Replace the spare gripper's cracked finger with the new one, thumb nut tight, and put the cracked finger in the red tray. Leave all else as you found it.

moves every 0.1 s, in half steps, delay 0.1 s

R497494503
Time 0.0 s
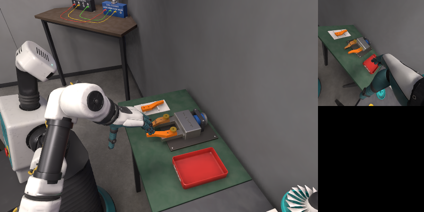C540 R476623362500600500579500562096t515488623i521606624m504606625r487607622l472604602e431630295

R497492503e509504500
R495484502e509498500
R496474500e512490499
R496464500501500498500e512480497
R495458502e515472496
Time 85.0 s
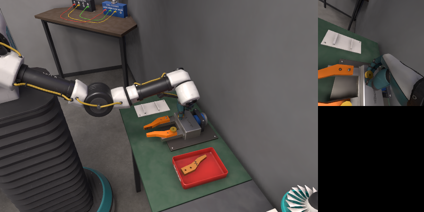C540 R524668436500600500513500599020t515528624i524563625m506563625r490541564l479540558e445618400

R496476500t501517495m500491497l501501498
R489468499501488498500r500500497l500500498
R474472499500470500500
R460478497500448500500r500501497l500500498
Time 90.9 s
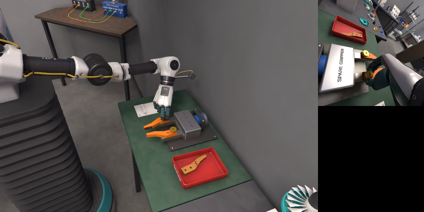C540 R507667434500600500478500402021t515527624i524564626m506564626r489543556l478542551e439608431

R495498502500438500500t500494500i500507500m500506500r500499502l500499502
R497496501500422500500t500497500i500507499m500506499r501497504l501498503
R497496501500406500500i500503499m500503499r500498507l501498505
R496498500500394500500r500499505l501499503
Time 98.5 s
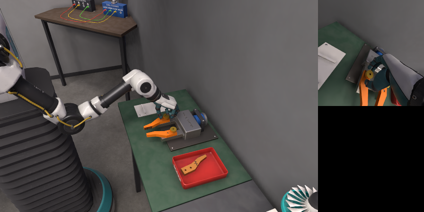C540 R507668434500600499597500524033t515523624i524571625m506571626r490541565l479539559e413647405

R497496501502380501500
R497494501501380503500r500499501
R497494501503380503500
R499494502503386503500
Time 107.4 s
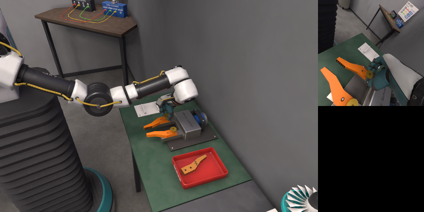C540 R507668434500600500457500590021t515528624i524564625m506563625r490540565l479539558e444621400

R496496500499598497500r500500497l501500497
R495496502500608500500t502515496l500500498
R497498503500616500500m500491496r500500497l500500498
R497498503501618498500
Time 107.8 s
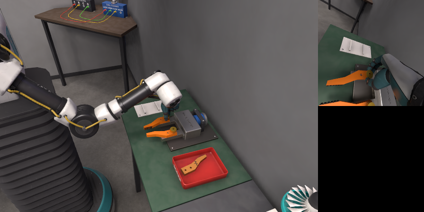C540 R507668434500600499521501598020t514529624i524564625m506563626r490540561l479539555e430637390

R497498503499620497500r500501497l500501498
R497498503498620499500
R497498503498618499500
R497498503498616499500r499501498l500501499
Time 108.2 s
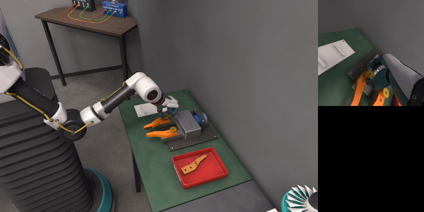C540 R507668434500600500587500549020t514529624i524564625m506563625r490541558l479540553e416646399

R497496503498618499500
R497496503497620501500
R498496504497622501500r500502499l500501499
R498496504496622500500
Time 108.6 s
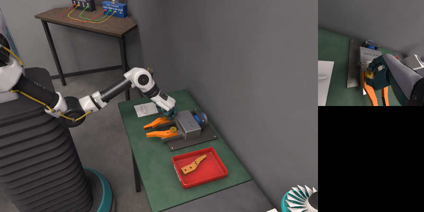C540 R507668434500600501595501470020t514529624i524564625m506563625r490542556l478541552e412644415

R497496505496620500500
R498496504497614501500
R498496504498604499500
R497496503498590499500
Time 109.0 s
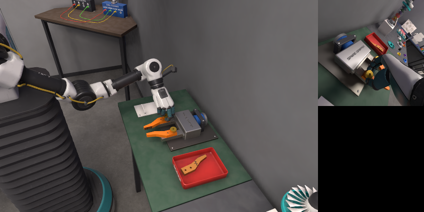C540 R507668434500600501550500413020t514529624i524564625m506563625r490543556l478542551e423631426

R497496503499572502500
R497496503499556502500
R497494503499548502500
R497494503499532502500
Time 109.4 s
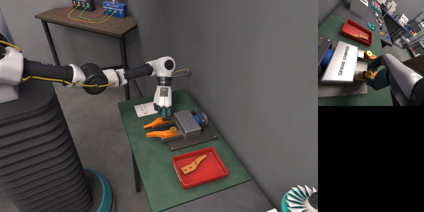C540 R507668434501600500489500401020t513529624i524563625m506563625r490543556l478542551e435615430

Rt505515496
hold
hold
R497496501500496500500t502509498i499495499m500495499
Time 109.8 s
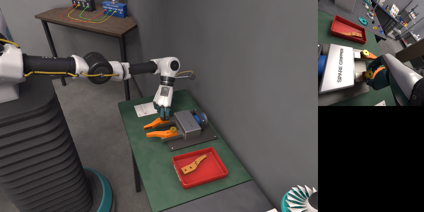C540 R507668434500600499475499403020t514529624i524564625m506563625r490543556l478542551e440606431

R497496501500490500500t499501500i500499500m500499500
R497496503500472500500t499498500i500502500m500502500
R497496503502452501500t500496500i500504500m500504500
R497496503500440500500t500494500i500506500m500507500r500499502l500499501
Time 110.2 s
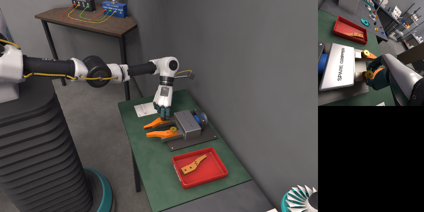C540 R507668434500600500483500402023t514527624i524565626m506565626r490543556l478542551e437611430

R497496501500424500500t501496500m500506499r500498504l500498504
R495498502500408500500r500497505l501497504
R494498499500394500500t501500500m501501500r500499506l501499505
R496496500498386499500
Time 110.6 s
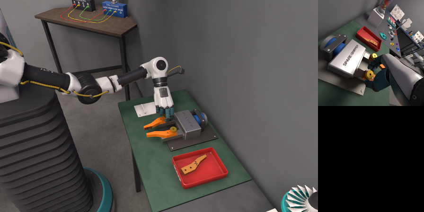C540 R507668434500600501534501406034t514523624i524571626m506571625r490541559l478540554e425629427

R498496499498380499500m500499500r500501503l500500503
R498496499498378499500r500500502
R497496501500378500500r500500502l500500502
R497496501500378500500
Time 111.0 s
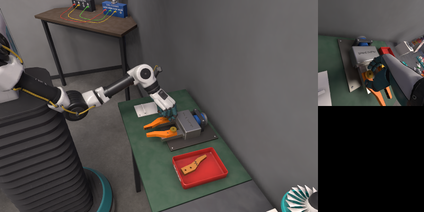C540 R507668434499600500592500461033t515523624i524571626m506571625r490541564l478539558e412643417

R499496502502380501500r500499501l501500501
R499496502502382501500
R499496502502380501500
R497496501502378501500
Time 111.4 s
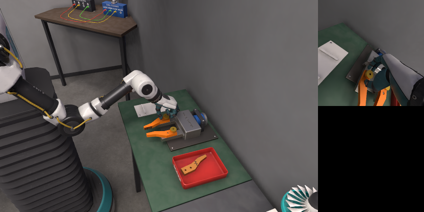C540 R507668434500600499590501543033t515523624i524571626m506571625r490540566l479539559e415646401

R497494501503380503500
R497494501503382503500
R499494502503386503500
R497494501503396503500
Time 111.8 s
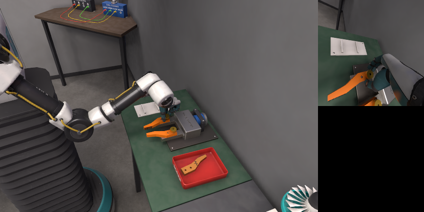C540 R507668434501600498527501596033t515523624i524571626m506571625r490540566l479539560e429638391

R497492501502404501500
R496492500502420501500
R496494500500434500500
R496496500500446500500
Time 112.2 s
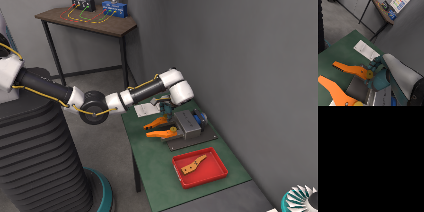C540 R507668434500600500462500592033t515523624i524571626m506571625r490540566l479539560e442623399

R496494500500456500500
hold
hold
hold
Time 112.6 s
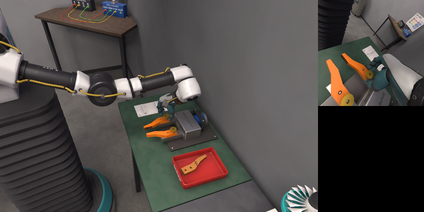C540 R507668434500600500436500577033t515523624i524571626m506571625r490540566l479539560e448611406

R496496500500500500500
hold
hold
hold
